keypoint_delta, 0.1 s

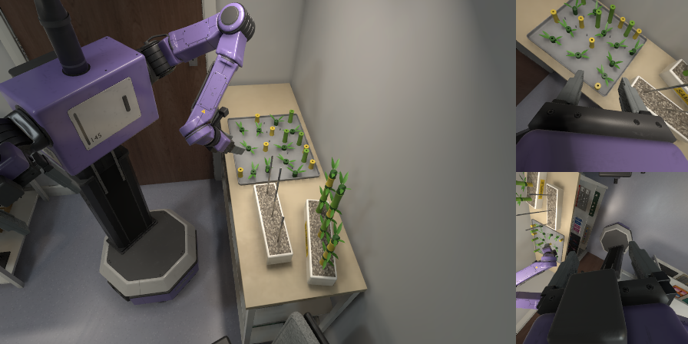R -340 488 306, 27 96 13, -69 28 -66, 94. L -33 812 787, 54 71 45, 64 0 -77, 64. Base. Camera 1014, 5 77 63, 100 -6 0

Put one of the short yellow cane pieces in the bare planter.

R500500500 L515512517483500521512500483 B500500500
